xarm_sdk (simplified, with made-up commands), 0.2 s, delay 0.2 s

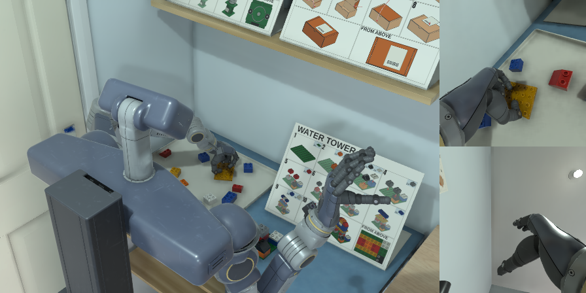R 294 -414 530, 53 -74 42, -13 41 90, 96, tips 15 -12 123, 21 106 124, 4 106 125, -13 107 122, -28 104 102. L 629 255 11, 0 0 -100, -97 22 0, 16, tips 17 -25 107, 17 -67 108, 6 -45 63, -10 -41 57, -22 -41 51. Base. Camera -584 -744 1229, 62 53 -58, 65 -76 1
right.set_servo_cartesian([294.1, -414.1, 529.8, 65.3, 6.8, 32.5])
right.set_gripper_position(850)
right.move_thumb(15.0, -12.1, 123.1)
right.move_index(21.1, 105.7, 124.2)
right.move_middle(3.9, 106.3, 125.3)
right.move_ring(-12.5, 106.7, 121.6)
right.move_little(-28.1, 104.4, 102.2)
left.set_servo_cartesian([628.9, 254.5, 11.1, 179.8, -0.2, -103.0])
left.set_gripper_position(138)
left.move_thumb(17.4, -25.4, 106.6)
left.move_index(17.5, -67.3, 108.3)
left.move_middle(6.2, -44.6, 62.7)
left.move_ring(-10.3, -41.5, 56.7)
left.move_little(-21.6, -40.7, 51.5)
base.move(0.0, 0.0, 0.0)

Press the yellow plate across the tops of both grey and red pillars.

right.set_servo_cartesian([293.7, -413.9, 530.0, 65.3, 6.8, 32.5])
right.move_thumb(14.9, -12.0, 123.1)
right.move_index(21.1, 105.6, 124.3)
right.move_ring(-12.6, 106.7, 121.6)
left.set_servo_cartesian([605.2, 221.0, 61.6, 179.9, 0.1, -93.2])
left.set_gripper_position(3)
left.move_thumb(17.9, -34.2, 103.1)
left.move_index(19.2, -56.5, 103.7)
left.move_middle(6.2, -44.8, 62.5)
left.move_ring(-10.3, -43.5, 55.7)
left.move_little(-21.6, -41.7, 50.5)
base.move(0.0, -0.1, 0.0)
